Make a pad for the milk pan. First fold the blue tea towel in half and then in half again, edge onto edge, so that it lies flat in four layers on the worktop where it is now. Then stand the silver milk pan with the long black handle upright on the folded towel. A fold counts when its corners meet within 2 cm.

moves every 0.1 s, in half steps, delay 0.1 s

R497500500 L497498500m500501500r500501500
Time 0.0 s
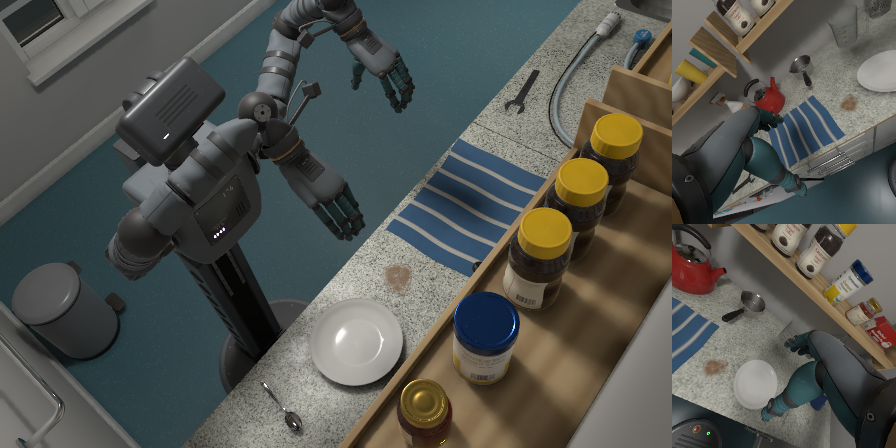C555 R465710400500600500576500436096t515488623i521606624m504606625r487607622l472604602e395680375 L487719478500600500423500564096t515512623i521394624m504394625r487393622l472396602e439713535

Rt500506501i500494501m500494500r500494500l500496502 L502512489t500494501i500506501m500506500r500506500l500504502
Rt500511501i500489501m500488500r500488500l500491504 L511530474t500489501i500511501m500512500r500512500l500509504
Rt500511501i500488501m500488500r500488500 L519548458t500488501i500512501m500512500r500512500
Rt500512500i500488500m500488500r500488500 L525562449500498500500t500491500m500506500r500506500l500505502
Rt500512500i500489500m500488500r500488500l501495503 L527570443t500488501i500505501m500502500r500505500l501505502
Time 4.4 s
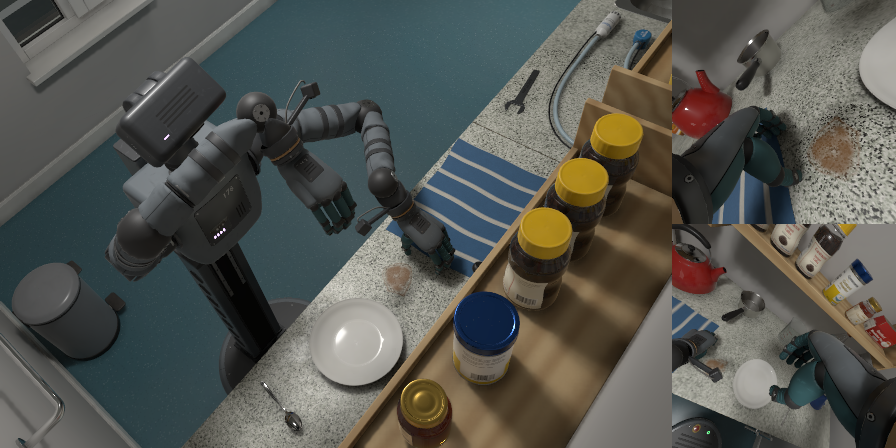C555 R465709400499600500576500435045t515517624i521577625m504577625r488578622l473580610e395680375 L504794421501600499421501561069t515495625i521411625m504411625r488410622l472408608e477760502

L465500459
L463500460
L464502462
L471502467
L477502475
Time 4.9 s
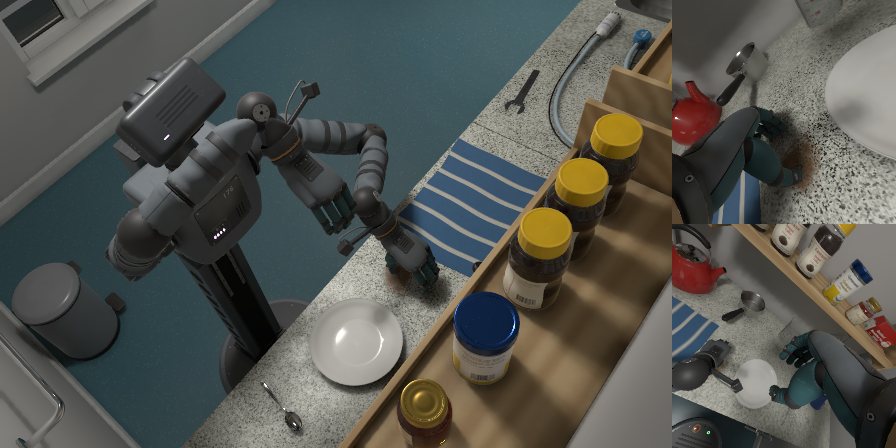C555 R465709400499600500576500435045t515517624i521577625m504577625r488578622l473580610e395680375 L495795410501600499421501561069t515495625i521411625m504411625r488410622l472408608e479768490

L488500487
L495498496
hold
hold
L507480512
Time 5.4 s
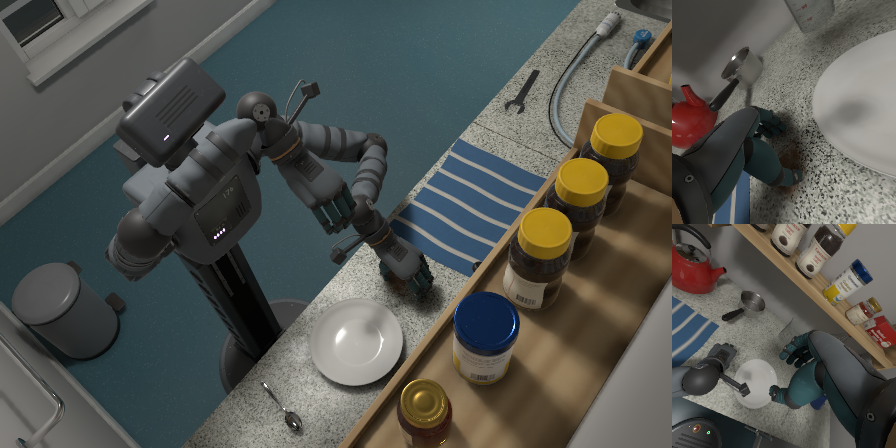C555 R465709401499600500576500436045t515517624i521577625m504577625r488578622l473580610e395680375 L492795406501600499421501561069t515495625i521411625m504411625r488410622l472408608e479769486

L520462527502502499500
L537462547
L549470563
L555482571
L555494571
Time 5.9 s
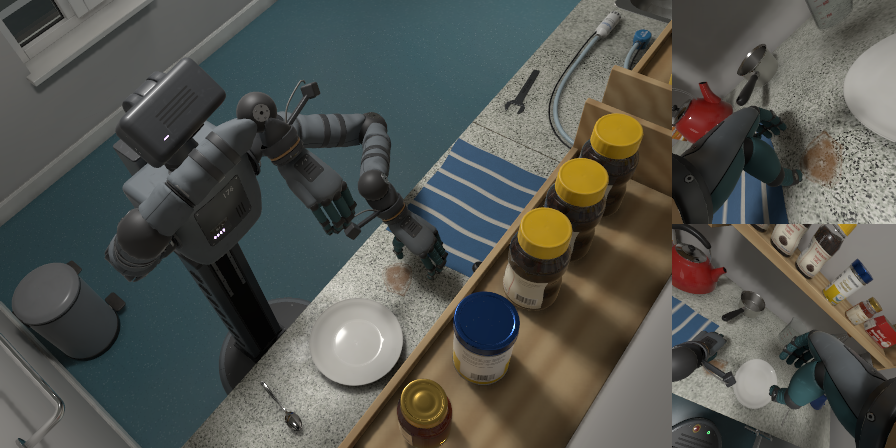C555 R465709400499600500576500436045t515517624i521577625m504577625r488578622l473580610e395680375 L502787418501600500422501562069t515495625i521411625m504411625r488410622l473408608e480762495

L548512561
L537528547
L521534529
L510530513
L501518504
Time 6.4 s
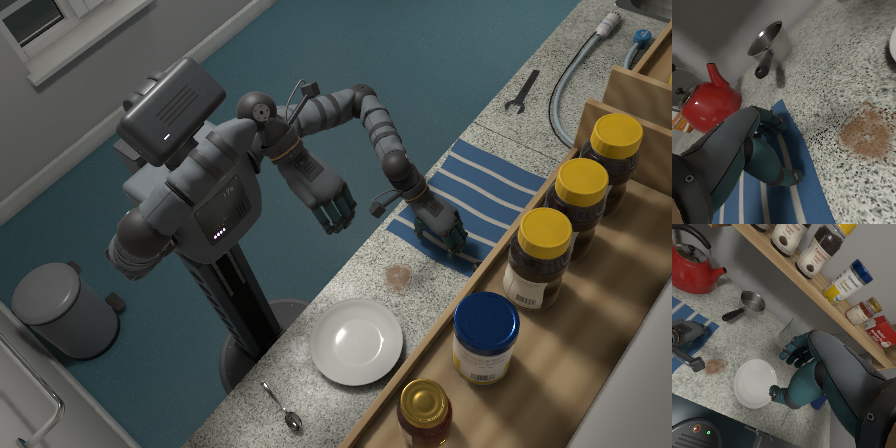C555 R465709400499600500576500436045t515517624i521577625m504577625r488578622l473580610e395680375 L513793431501600500422501562069t515495625i521411625m504411625r488410622l472408608e475753510

hold
hold
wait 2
L498500501
hold
L497502500
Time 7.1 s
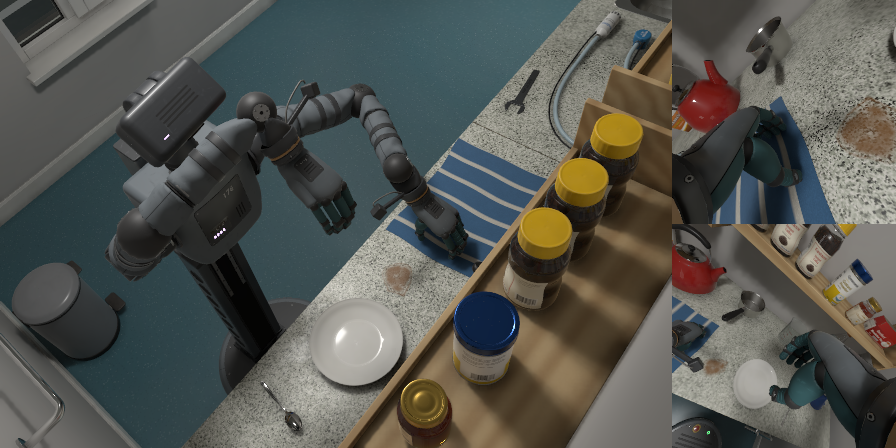C555 R465709400499600500576500436045t515517624i521577625m504577625r488578622l473580610e395680375 L514795431501600500422501562069t515495625i521411625m504411625r488410622l472408608e474754511

hold
L497502500
L497502500
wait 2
Lt500501499
L496502501
L490502493
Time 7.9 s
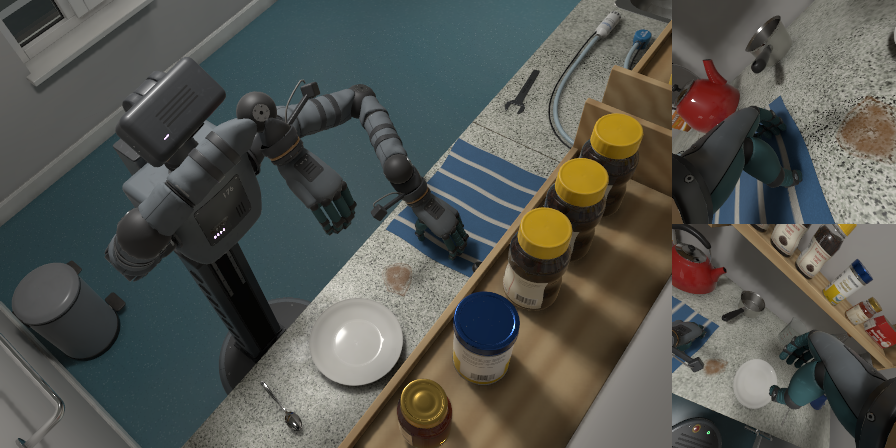C555 R465709400499600500576500436045t515517624i521577625m504577625r488578622l473580610e395680375 L514795431501600500421501562070t515496624i521411625m504411625r488410622l473408608e474754511

L479502478m500499500
L469502465
L464502462
L462504459t501500501
L462504459
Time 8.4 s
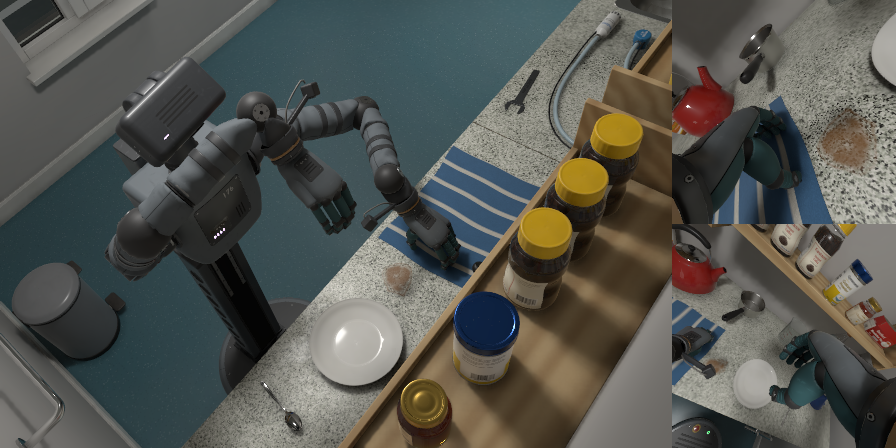C555 R465709400499600500576500436045t515517624i521577625m504577625r488578622l473580610e395680375 L508796424501600500421501562070t514496624i521411625m504411625r488410622l472408608e476759506

L462504459
L463504457
L463504457t503499500
L462504459
L464504462t504499500
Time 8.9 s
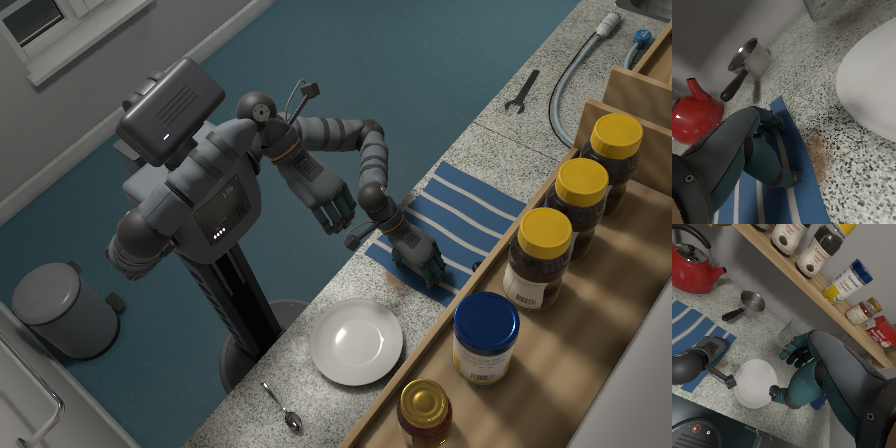C555 R465709400499600500576500436045t515517624i521577625m504577625r488578622l473580610e395680375 L499796413501600500421501562070t514496624i521411625m504411625r488410622l472408608e478767494

L468504467
L475504476t503499501m500499501
hold
L493504498
Lt503499500
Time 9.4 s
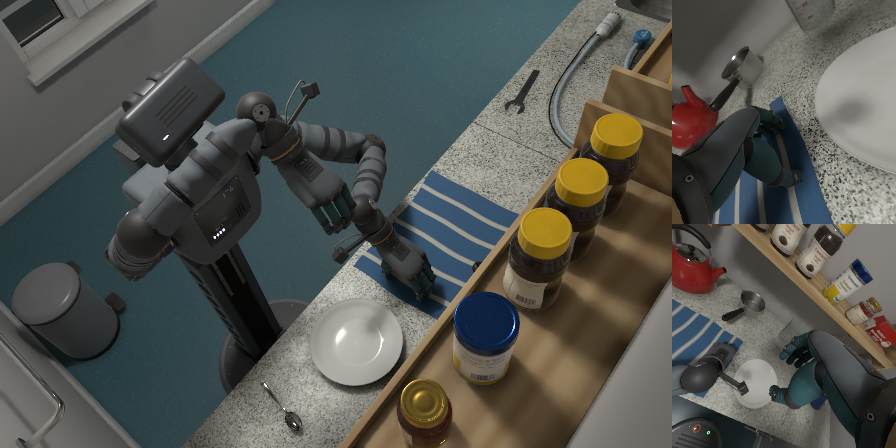C555 R465709400499600500576500436045t515517624i521577625m504577625r488578622l473580610e395680375 L494795407501600500421501562070t515496625i521411625m504411626r488410622l473408608e478771486

Lm500499500
R502512499 L497490500t501497500i500507501m500505500r500506500l500505501
R510532500 L498462501t500491500i500512501m500511500r500511500l500511501
R517552502 L509438516t499489500i500511500m500512500r500511500l500511500
R524568505499498498500 L526430538i500503500m500505500r500505500l500504500
R528578507 L542444561t499497500i500502500m500503500r500503500l500502500
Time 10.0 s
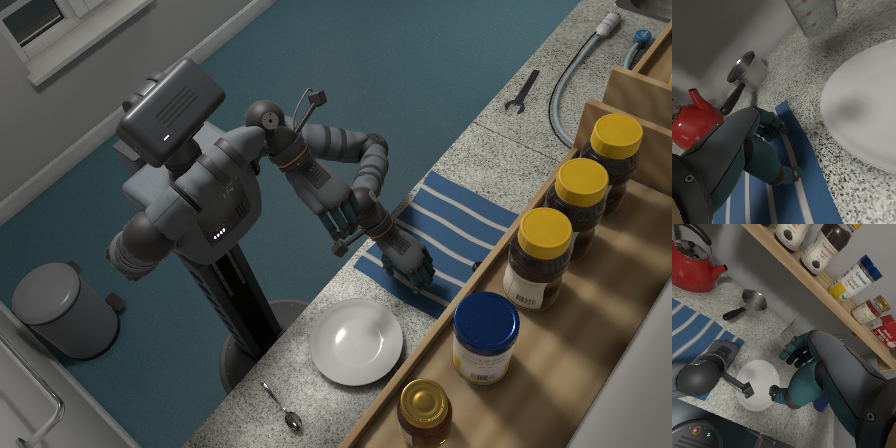C555 R468716400499600500576501435045t515517624i521577625m504577625r488578622l473580610e397682374 L495788408501600500421501562053t516488625i521421626m504420626r488420622l473419609e480768485

R528582507 L553470575t499502500i500501500
R526582505 L561488582t500489498i500509499m500505499
R525580504 L561494582t500498500i500501500m500501500
R527580503502498499500 L561496582500500500500t500499500i500499500
R527580503e547562490 L561496582
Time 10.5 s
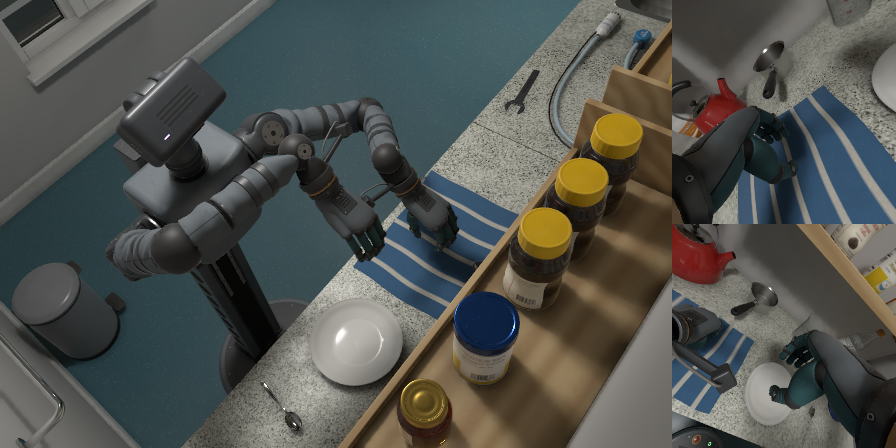C555 R476739402500600500577500436045t515517624i521577625m504577625r488578622l473580610e406690372 L510780428501600500422501562039t515479624i521427625m504425625r488422622l473420609e477756505

R528580504499498498500e555584487 L562496584500500500500m500499500
R530580507e552584496 L562496584e473408550
R533578511e545578507 L558496581e476394535
R532578516e541578515 L556498578499500498500e483418518
R532576519e537578523 L550506570e492462506
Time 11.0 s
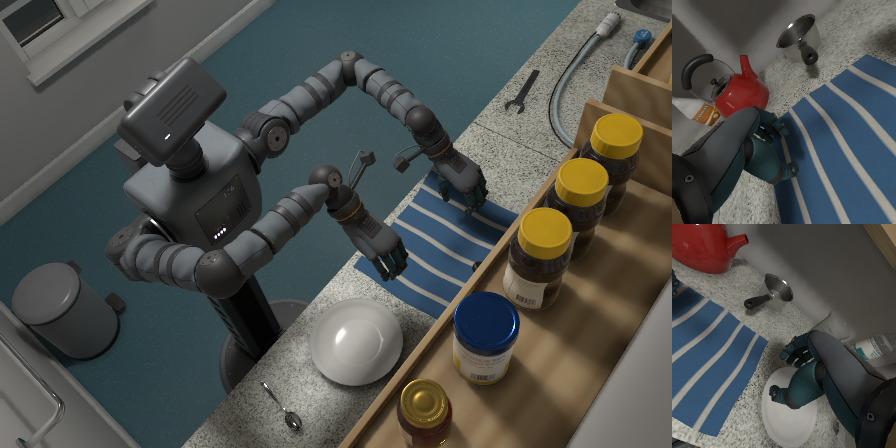C555 R486761404500600499578500438045t515517624i521577625m504577625r488578622l473580610e418709371 L528780451500600500422500562045t515483625i521423626m504423626r488422622l473420609e470733521

R534572522e531578529 L537522553e500498500
R533566521e527572533 L521526532e503512498
R527556520e519564533 L505512514e504514499
R517536512 Le503508498
R504514505
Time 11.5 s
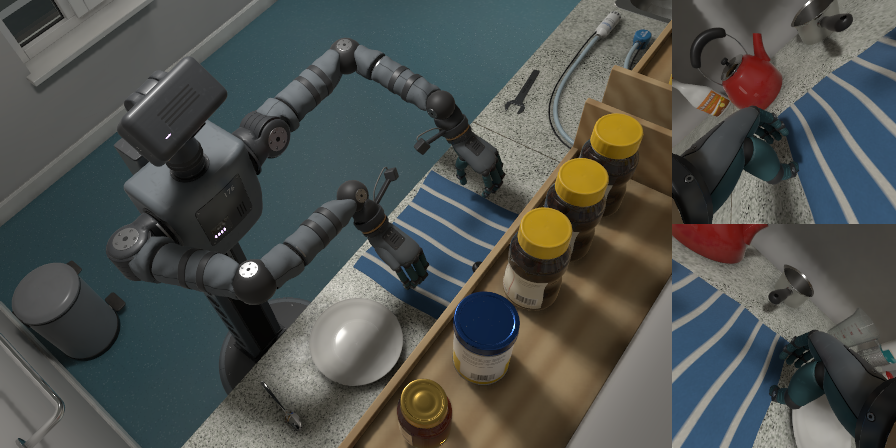C555 R496781410500600499578500437045t515517624i521577625m504577625r488578622l473580610e427729378 L539784463500600499422501562045t515483625i521423626m504423626r488422622l473420609e469728522

L493500500
R496498501
hold
hold
hold
L493498500
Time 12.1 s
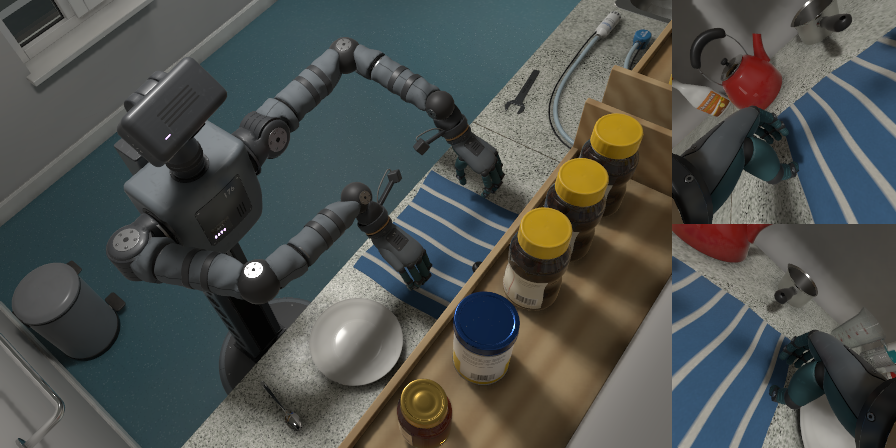C555 R497783410500600499578499437045t515517624i521577625m504577625r488578622l473580610e427731379 L538784463501600499422501562045t515483625i521423626m504423626r488422622l473420609e469727521

hold
hold
hold
R494518499 L494516502
R493536498e500528500 L494534502502500499500e503510498
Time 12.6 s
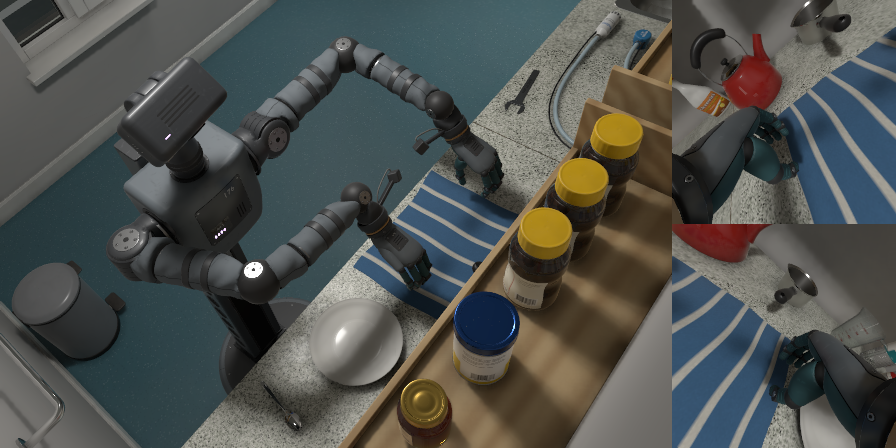C555 R497783410500600499578499437045t515517624i521577625m504577625r488578622l473580610e427731379 L538784463501600499422501562045t515483625i521423626m504423626r488422622l473420609e468727522

R493542498e499544498 L494540499e507528500
R494540499 L494536499
R496534501 L494528499
R496526501e499522506 L494524502
R496512501e498520504 L496510501
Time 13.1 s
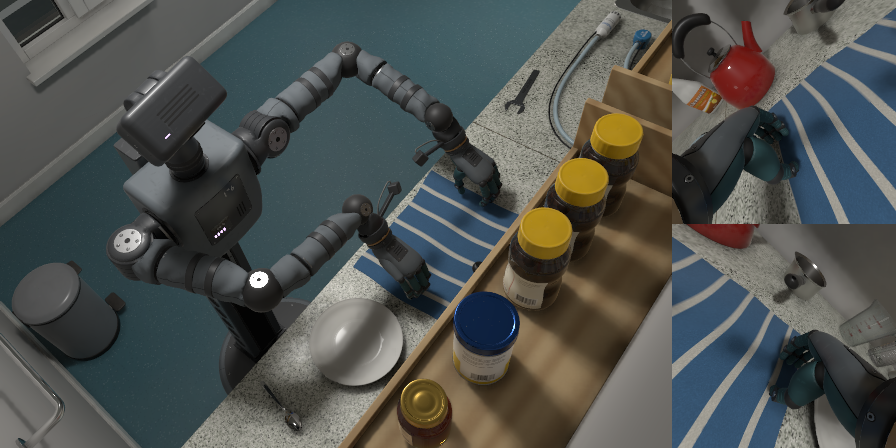C555 R496793410500600499578499437045t515517624i521577625m504577625r488578622l473580610e427739379 L538794463501600500422501562045t515483625i521423626m504423626r488422622l473420609e469730521

Re501506504
hold
hold
hold
hold
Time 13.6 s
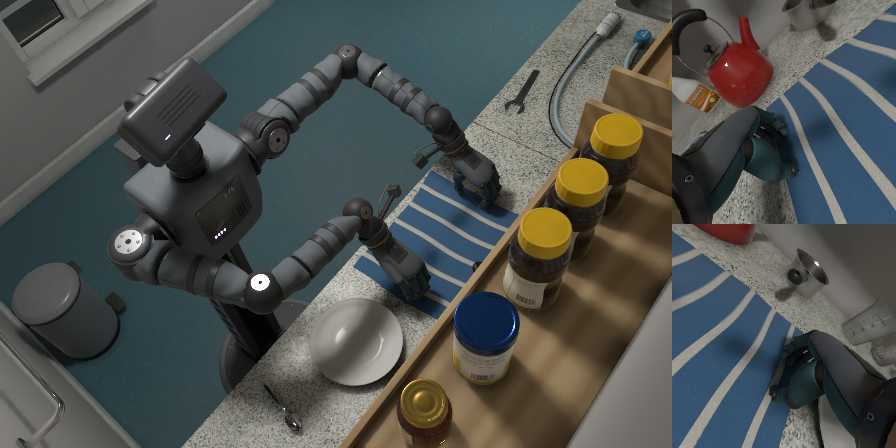C555 R496795410500600499578499437045t515517624i521577625m504577625r488578622l473580610e427741379 L538795463501600500422501562045t515483625i521423626m504423626r488422622l473420609e469731521

hold
R497498500
hold
R497498500
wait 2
R497500500 L496500501
R497502500 L496502501
R496504498 L496502501
R494504499 L496502501
L496504501
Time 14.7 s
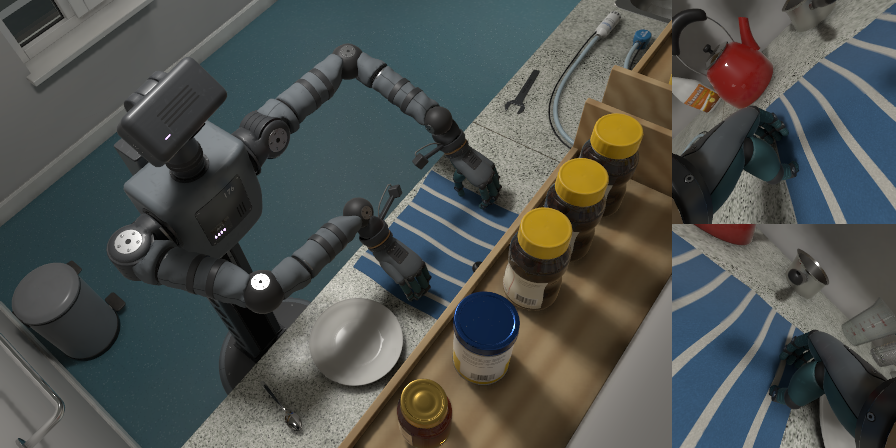C555 R496795410500600499578499437045t515517624i521577625m504577625r488578622l473580610e427741379 L538795463501600500422501562045t515483625i521423626m504423626r488422622l473420609e469731521

R497504500
hold
L496506501
R497506500t500504500i500496500m500495500r500495500l500497500 Lt500495500i500505500m500505500r500505500l500504500
hold
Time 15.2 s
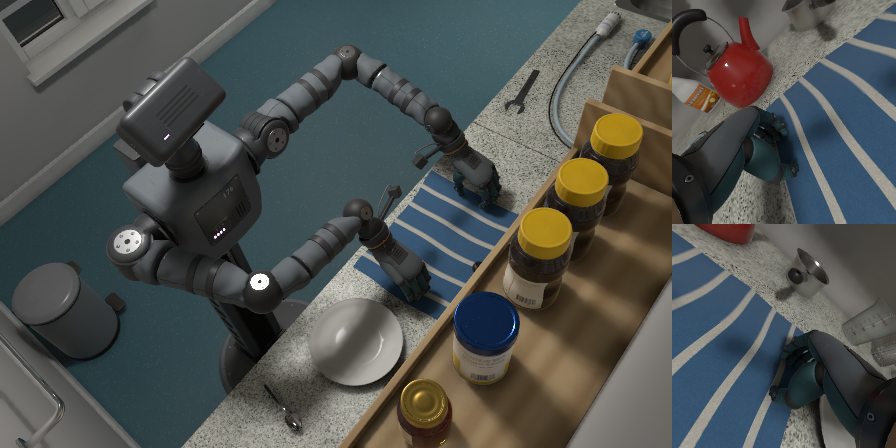C555 R496796410501600499578499437045t515517624i521577625m504576625r488578622l473580610e427741379 L538795463501600500422501562045t515483624i521423626m504423625r488423622l473421609e469732521

Ri500496500m500495500r500495500l500497500 Li500506500m500505500r500505500l500504500
R497506500t500504500i500496500m500495500r500495500l500497500 Lt500495500i500506500m500505500r500505500l500504500
Ri500496500m500495500r500495500l500496500 Li500506500m500505500r500505500l500504500
Ri500496500r500495500 L497504500t500495500i500506500m500505500r500505500l500504500
Rt501504500i500496500m500496500r500495500l500496500 Lt501495500i500506500m500505500r500505500l500505500
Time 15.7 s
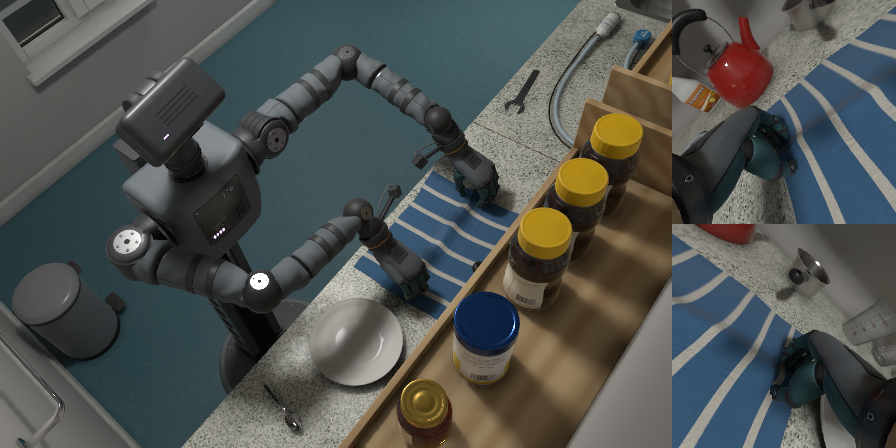C555 R496796410501600500578499438035t514519624i521570625m504568625r488569622l473574609e427741379 L538795463501600500422501562032t514478625i521432626m504432625r488431622l472428609e470732521

Rt501504500i500496500m500496500r500495500l500496500 Lt501495500i500506500m500505500r500505500l500505500
R496504498499500498500t501505500i500496500m500496500r500495500l500496500 Lt500494500i500507500m500505500r500505500l500505500
Ri500496500m500496500r500495500l500495500 Lt500494500i500507500m500505500r500505500l500505500
R496506498t500505500i500496500m500496500r500495500l500495500 Lt500494500i500507500m500505500r500505500l500506500
Rt500505500i500496500m500496500r500494500l500495500 Lt500494500i500507500m500505500r500505500l500506500
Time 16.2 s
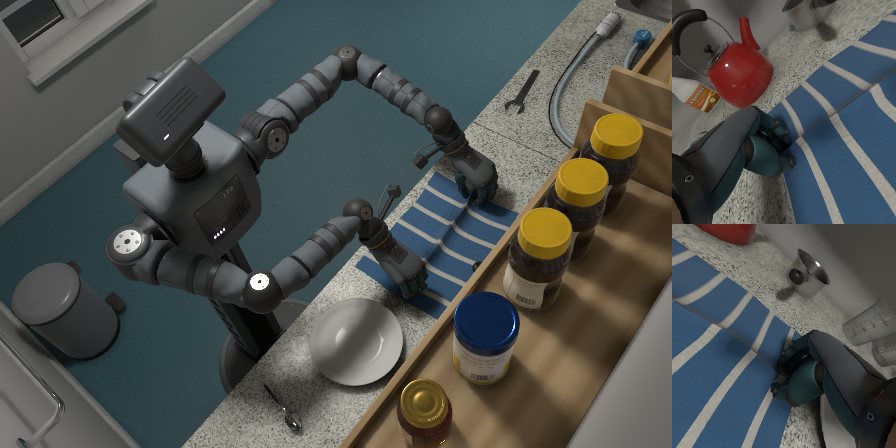C555 R496796410501600500578499438026t515522624i521564625m504563625r488561622l473568610e427741379 L538795463501600500422501562016t515471625i521441626m504439625r488439622l472435609e470732521

Rt500505500i500496500m500496500r500494500l500494500 Lt500494500i500507500m500505500r500505500l500506500
Rt500505500i500496500m500496500r500494500l500494500 Lt500494500i500508499m500505500r500505500l500506500
R498504497t500506500i500496500m500496500r500494500l500494500 L494506502t500494500i500508498m500505500r500505500l500506500
Ri500496500m500495500r500494500l500494500 Lt500493499m500505500r500505500l500506500
R496506498t500506500i500496500m500495500r500494500l500494500 L496506501t500497499i500504499m500505500r500506500l500506500
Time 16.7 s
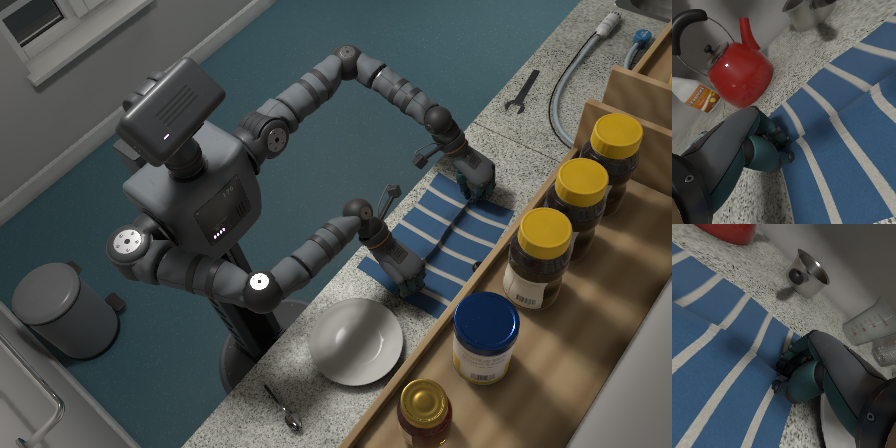C555 R496796410501600500578499438015t515528624i521558625m504557625r488552622l472559610e427741379 L538795463501600499422501562002t515465625i522448626m504447626r488446622l472445610e470732521

R496506498t500506500i500495500m500495500l500494500 Lm500506500r500506500l501506500
R498506497500500500500t500506500i500495500m500495500l500494500 Lt501489497i499508498m500502499
R498506497t500506500i500495500m500495500l500495499 Lt503474490i498514494m501505496
Rt500506500i500495499m500495500 Lt505462481i497521490m501507494
Rt500507500i500495499 Lt505460479i496524488m501509494
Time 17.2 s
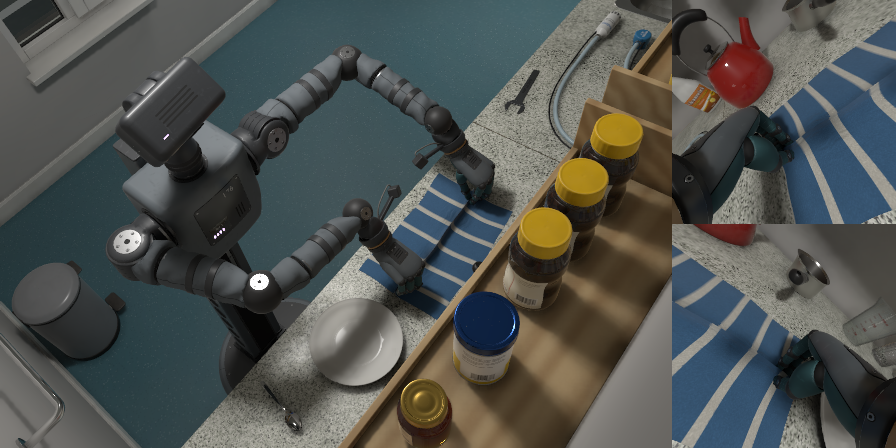C555 R496796411501600500578499438001t515534625i521551626m504549625r488547622l472550609e427741379 L538795463501600500422501562000t515463625i522448626m504449625r488453622l473451610e470732521

Rt501504499i500499499m500499499
R496506498t502518494i499491497m500495498 Lt504462480
Rt504532486i498483492m501490495
R496504498t506541479i498479490m501488494 L494506499
hold
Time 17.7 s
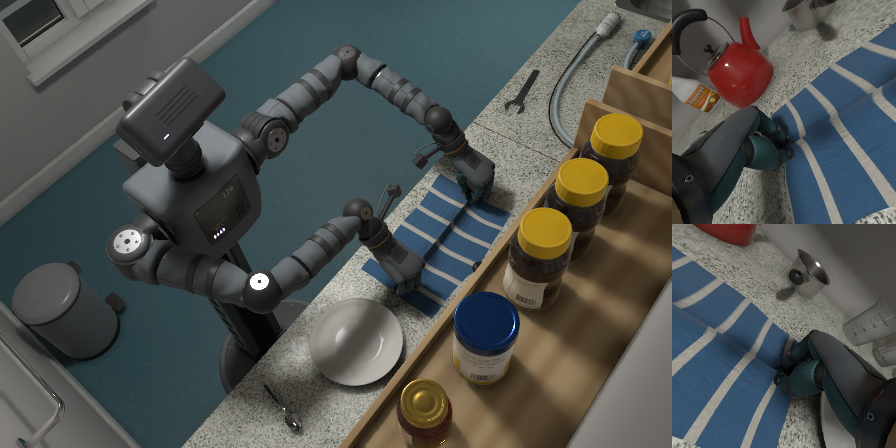C555 R496796411501600500578499438000t515536625i521549625m504547625r488547622l472549609e427741379 L538795463501600499422501562000t516461625i522448626m505450624r488453622l473451610e470732521

hold
hold
hold
hold
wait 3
R494480499 L494482502501500502500
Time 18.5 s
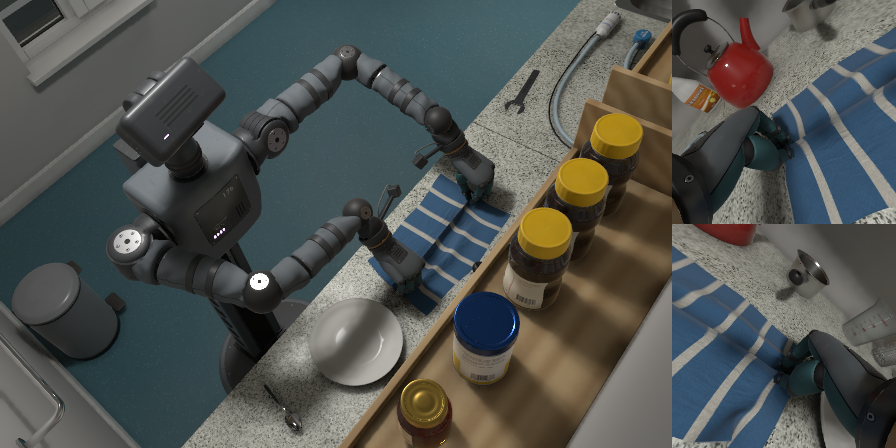C555 R496795411501600500578499438000t515537625i521549625m507548626r488547622l472549609e427741379 L538795463501600499422502562000t516461625i522448626m505450624r488453622l473451610e470732521

R490454503 L491456504502500503500
R474438512502504503500 L482436509502504503500
R456438525505506506500 L468436517505506506500
R445448533506508508500 L458446524508508507500
R440458540509508508500e503464508 L453458527509508508500e488474504
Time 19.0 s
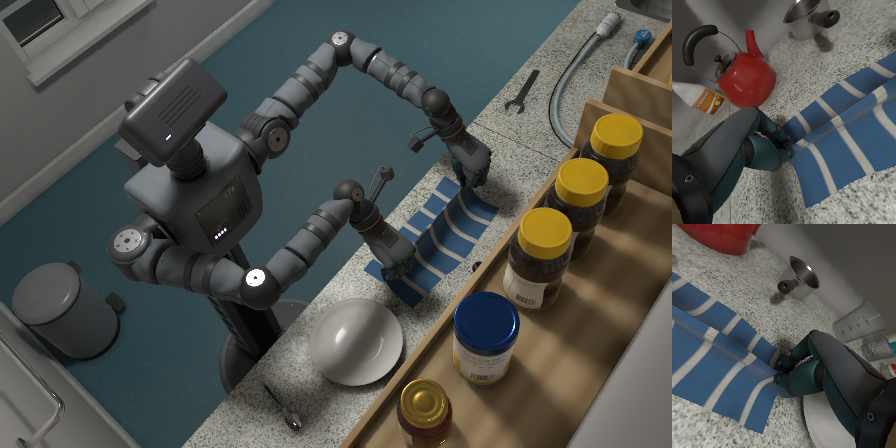C555 R490783415498600502576503435000t515537625i521549625m507548626r488547622l472549609e427735378 L533783466497600503424496565000t516461625i522448626m505450624r488453622l473451610e467722522

R438464541510508510500e502450509 L453462527507508510500e475460506
R439464538508508511500i498479489e500446513 L453462527507510510500
R437464539507508510500e498444517 L453464527510510510500
R438464541509510508500m498488493e495446516 L453462525509510508500
R440466540510510510500e493448518 L453464525509508508500
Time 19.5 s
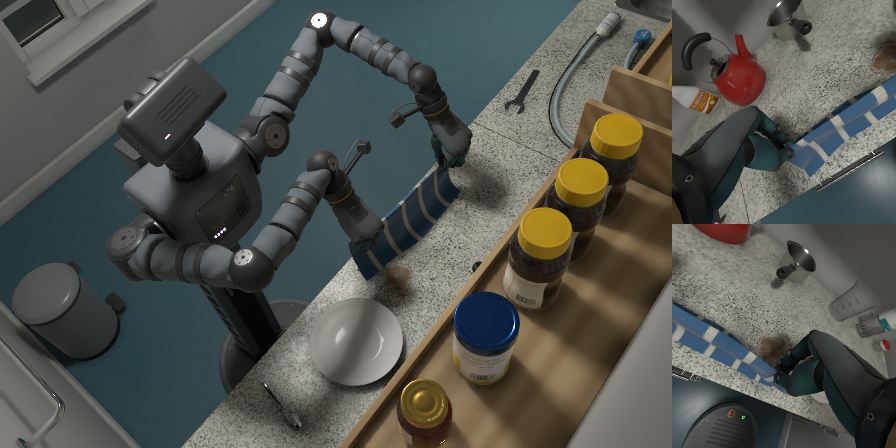C555 R473772427490599510570514430000t516537625i521550625m507548626r488547622l472549609e426722380 L521772474489599512430484570000t516461625i522448626m505451624r488453622l473452610e458709524

R445468536507508510500e490446520 L458468524507508510500
R454472529506506508500e489452518 L464474519506506508500
R465480521506504505500e491466514 L474480515505504506500
R481490512e494480509 L485488506
R492496503501500502500e499496506
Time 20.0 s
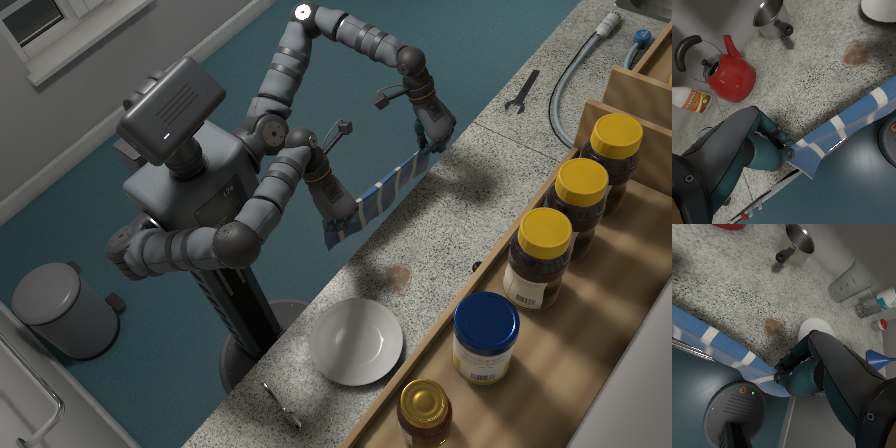C555 R462765435485597518564523427000t516538624i521550626m505548626r488547622l472549609e424708384 L512765480483597518436476573000t516461625i522448626m505451624r488453622l473452610e451704526

hold
hold
hold
hold
hold
